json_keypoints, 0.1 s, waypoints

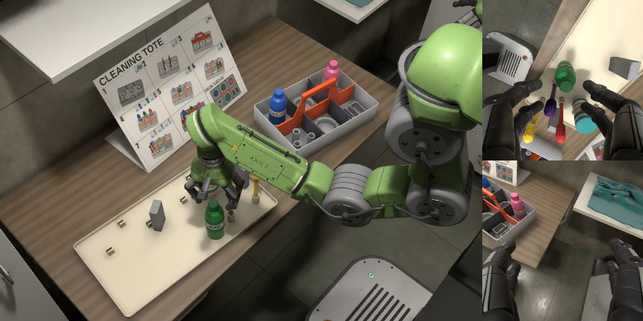R 327 -488 260, 73 15 -67, 36 -92 18, 126, tips 18 -74 147, 18 74 147, -18 74 147, -18 -74 147. L 429 333 170, 0 -1 -100, 88 47 0, 56, tips 18 36 147, 18 -36 147, -18 -36 147, -18 36 147. Base. Camera -79 778 1204, 41 -43 -80, -73 -68 -1
{"right": {"points": [239.2, -506.9, 340.0, 300.2, -421.5, 246.6, 352.9, -555.1, 273.0], "thumb": [18.4, -73.8, 146.7], "index": [18.4, 73.7, 146.7], "middle": [-18.4, 73.7, 146.7], "ring": [-18.4, -73.7, 146.7]}, "left": {"points": [428.4, 334.1, 290.0, 462.5, 350.5, 169.9, 395.2, 314.7, 170.1], "thumb": [18.1, 35.8, 146.9], "index": [18.4, -36.4, 146.5], "middle": [-18.4, -36.3, 146.8], "ring": [-18.4, 35.9, 146.8]}, "base": [0.0, 0.0, 0.000]}

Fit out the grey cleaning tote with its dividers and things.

{"right": {"points": [239.0, -506.9, 339.9, 299.8, -421.9, 246.0, 352.8, -555.3, 273.2], "index": [18.4, 73.6, 146.7], "middle": [-18.4, 73.6, 146.7]}, "left": {"points": [431.4, 339.2, 281.5, 465.0, 357.6, 161.6, 398.3, 321.5, 161.3], "thumb": [18.1, 36.0, 147.0], "index": [18.4, -36.0, 147.3], "middle": [-18.4, -36.6, 146.9], "ring": [-18.4, 36.2, 146.9]}, "base": [-0.3, 0.1, 0.000]}
